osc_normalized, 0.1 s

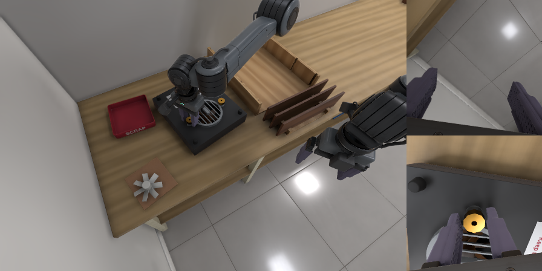R 424 -403 79, 0 0 -100, -13 -99 0, 34. L 463 7 162, 0 0 -100, 0 100 0, 94. Base. Camera 764 -181 628, -46 -23 -85, -43 90 -1

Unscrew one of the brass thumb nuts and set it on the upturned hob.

[0.001, -0.002, 0.000, -0.003, 0.003, -0.076, 1.00, 0.000, 0.000, 0.000, 0.000, 0.000, 0.000, -1.00, 0.000, 0.000, 0.000]
